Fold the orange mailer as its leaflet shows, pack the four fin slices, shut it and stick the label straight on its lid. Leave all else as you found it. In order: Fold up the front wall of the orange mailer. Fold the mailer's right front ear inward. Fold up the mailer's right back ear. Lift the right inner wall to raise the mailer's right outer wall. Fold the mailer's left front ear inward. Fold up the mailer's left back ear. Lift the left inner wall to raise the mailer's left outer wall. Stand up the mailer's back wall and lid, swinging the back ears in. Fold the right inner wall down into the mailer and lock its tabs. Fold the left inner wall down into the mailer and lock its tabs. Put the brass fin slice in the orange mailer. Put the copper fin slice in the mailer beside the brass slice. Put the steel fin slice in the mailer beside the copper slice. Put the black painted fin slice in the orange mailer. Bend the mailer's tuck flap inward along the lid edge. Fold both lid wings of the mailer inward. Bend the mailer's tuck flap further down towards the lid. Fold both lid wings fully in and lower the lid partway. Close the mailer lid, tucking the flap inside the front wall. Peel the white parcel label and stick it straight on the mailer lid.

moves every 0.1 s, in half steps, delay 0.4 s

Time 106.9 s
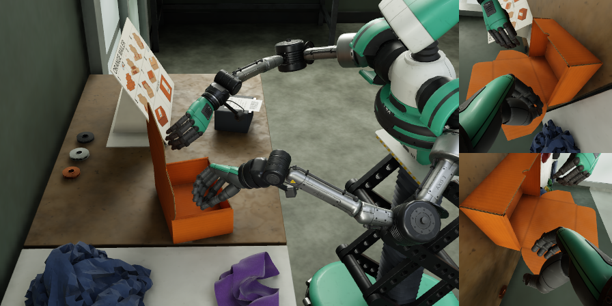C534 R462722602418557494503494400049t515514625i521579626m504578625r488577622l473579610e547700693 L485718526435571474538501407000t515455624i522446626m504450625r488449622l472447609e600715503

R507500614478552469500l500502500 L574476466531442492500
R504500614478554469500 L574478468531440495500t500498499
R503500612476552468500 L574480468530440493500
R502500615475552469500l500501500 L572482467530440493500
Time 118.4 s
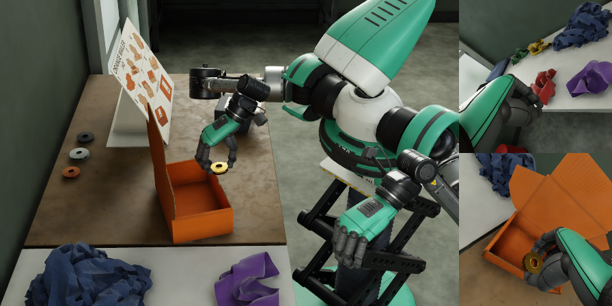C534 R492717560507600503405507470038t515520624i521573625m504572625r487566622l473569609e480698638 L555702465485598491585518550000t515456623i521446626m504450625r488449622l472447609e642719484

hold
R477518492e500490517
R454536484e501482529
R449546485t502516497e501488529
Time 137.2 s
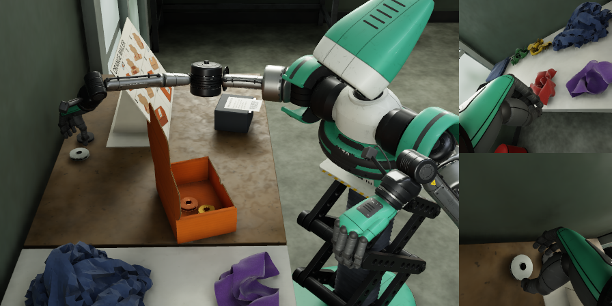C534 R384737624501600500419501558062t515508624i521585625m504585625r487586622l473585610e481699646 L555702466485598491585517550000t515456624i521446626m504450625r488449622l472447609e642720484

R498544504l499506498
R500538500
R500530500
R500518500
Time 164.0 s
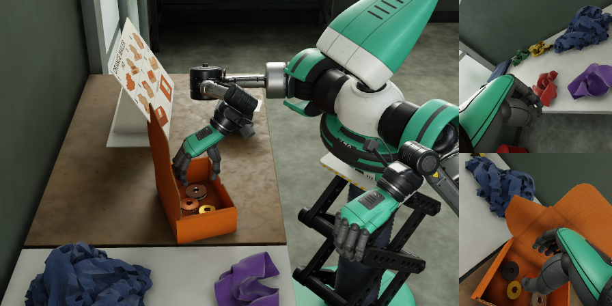C534 R480715546497600499406496467059t515510624i521583626m504584626r487584622l473586609e482694632 L555696466485598491585518550000t515456624i521446626m504450625r488449622l472447609e643713485

R500460500498500501500e513472501 L500460500e504456509
R501460502e513470501 L500458500e503456508
R500460500e513470498 L498458501e501458509
R500458500e514470495 L498458501e500456507
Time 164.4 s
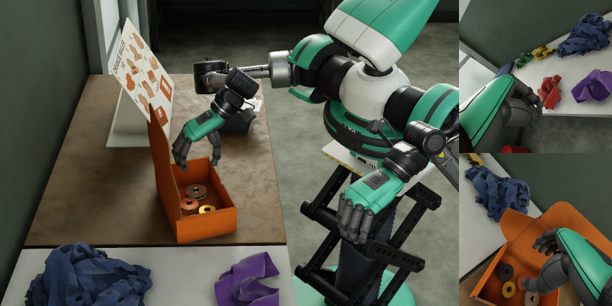C534 R480705546497600499406496467059t515510624i521583626m504584626r487584622l473586609e485689631 L555686466485598491585518550000t515456624i521446626m504450625r488449622l472447609e643703487

R500460500e512470496 L499460498e503456508
R500464500e512472496 L500464500e503460508
R500462500502500499500e514474495 L500462500e500460507
R500460500e515474494 L500460500e500458507
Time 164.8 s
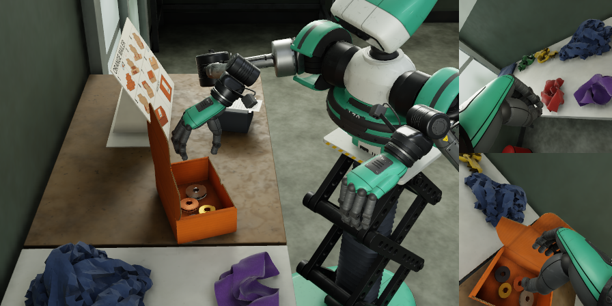C534 R480696546496600498406496467059t515510624i521583626m504584626r487584622l473586609e488682631 L555677466485598491585518550000t515456624i521446626m504450625r488449622l472447609e643694488

R499464498e514476495 L499464498e503458508
R499474498e515484497 L499474498e506462508
R498486501e514500495 L499486498502500499500e504476505
R500496500e510510493 Le500492503
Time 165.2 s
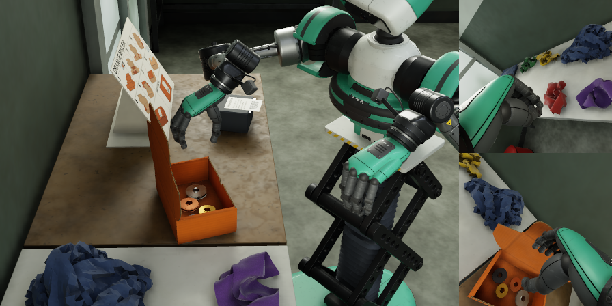C534 R480688546496600499406496467059t515510624i521583626m504584626r487584622l473586609e490676630 L555669466485598491585518550000t515456624i521446626m504450625r488449622l472447609e643685490

Re504512495
hold
hold
hold
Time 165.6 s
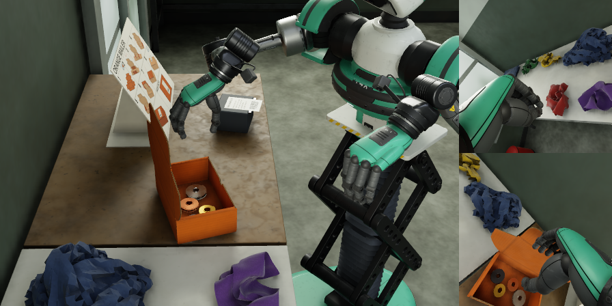C534 R480682546497600499406496467059t515510624i521583626m504584626r487584622l473586609e493673629 L555663466485598491585518550000t515456624i521446626m504450625r488449622l472447609e644677491

R513520508502500499500 L493514518500504500500
R527546513500500497500 L483532535502508499500
R540574518500500497500 L475552553500514497500
R550590521500500497500 L468564565500518497500
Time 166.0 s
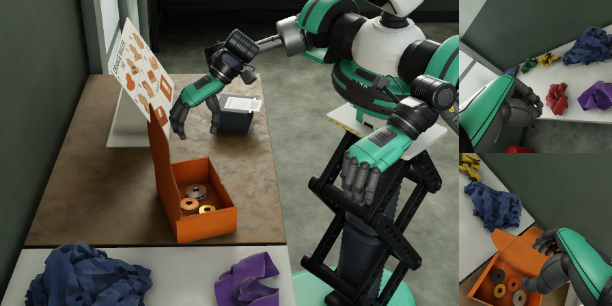C534 R480682545497600499406497467059t515510624i521583626m504584626r487584622l473586609e494675628 L555663465485599491585517550000t515456624i521446626m504450625r488449622l472447609e644677491

R554596523502496496500 L466572572502518496500
R549590523502492496500 L464572573502518496500
R537564520500484497500 L464574573502520496500
R521536515500478500500e499506543 L464574573502520496500
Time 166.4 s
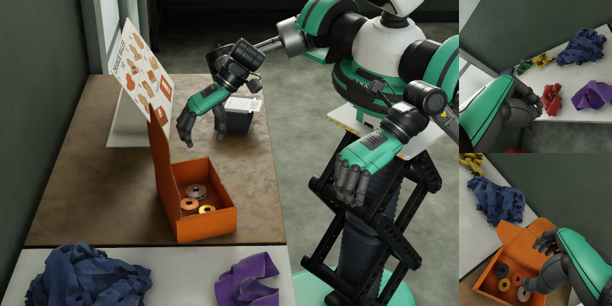C534 R485691548498600500406498467059t515510624i521583626m504584626r487584622l473586609e495680632 L552670472486599493588516545000t515456624i521446626m504450625r488449622l472447609e645680492

R507512510498478501500 L465572570502518496500
R502500506497480500500 L467566566502518496500
R496492505498474501500 L473554554503514498500
R492486506497464502500 L481538539502510499500
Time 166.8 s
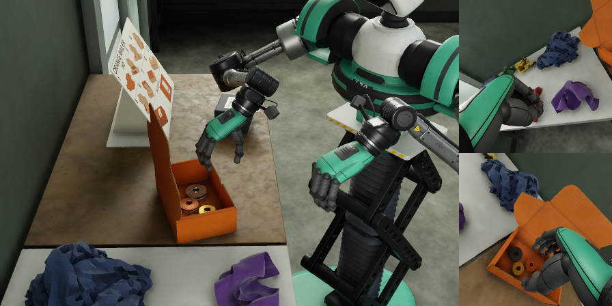C534 R495709552500600500408500461059t515510624i521583626m504584626r487584622l473586609e498689640 L545685487488599495594513532000t515456624i521446626m504450625r488449622l472447609e644688495

R489480508495450504500 L490518520
R485476511495442504500
R485474511495440504500
R485476511495442504500
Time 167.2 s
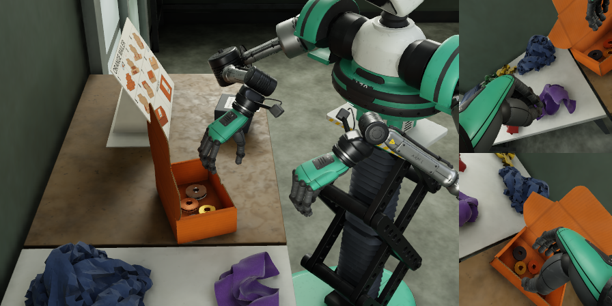C534 R496711554499600499416499446059t515510624i521583626m504584626r487584622l473586609e497688647 L538699501490600498597510521000t515456624i521446626m504450625r488449622l472447609e641694498

R487480509495452504500
R492484506496464501500
R495492504497482500500
hold
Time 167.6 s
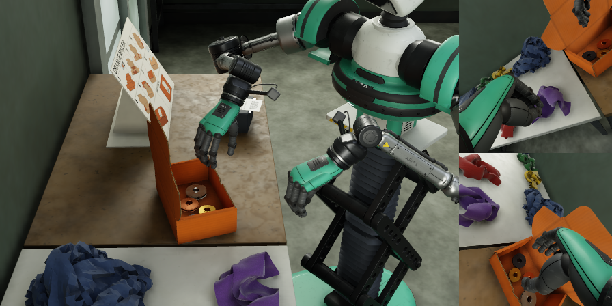C534 R494706555498600496443495418059t515510624i521583626m504584626r488584622l473586609e496683659 L537702504490600498598510519000t515456624i521446626m504450625r488449622l472447609e640695499

R500500500500500500500
hold
B500500499
B500500491
